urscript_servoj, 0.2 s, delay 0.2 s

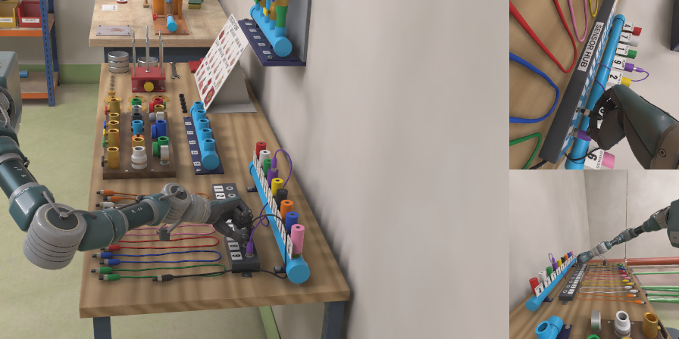R joints 53 56 -73 103 5 -35 1, 652 -213 54, 76 -41 -50, 48 88 0, 1, tips 18 36 107, 18 58 109, 6 45 62, -10 44 56, -22 42 51. Torso joints 645. Base. Camera 369 -1564 915, 18 88 -44, 98 -18 5
servoj([0.9214, 0.9832, -1.2745, 1.8028, 0.0833, -0.6070, 0.0241])
rq_move(252)
set_thumb([0.018, 0.036, 0.107])
set_index([0.018, 0.058, 0.109])
set_middle([0.006, 0.045, 0.062])
set_ring([-0.010, 0.044, 0.056])
set_little([-0.022, 0.042, 0.051])
set_torso([0.645])
set_base([0.000, 0.000, 0.0000])

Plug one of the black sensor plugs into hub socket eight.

servoj([0.8849, 0.9788, -1.2646, 1.8039, 0.0415, -0.6056, 0.0465])
rq_move(255)
set_thumb([0.022, 0.063, 0.085])
set_index([0.025, 0.030, 0.085])
set_middle([0.007, 0.045, 0.062])
set_base([0.000, 0.000, 0.0001])
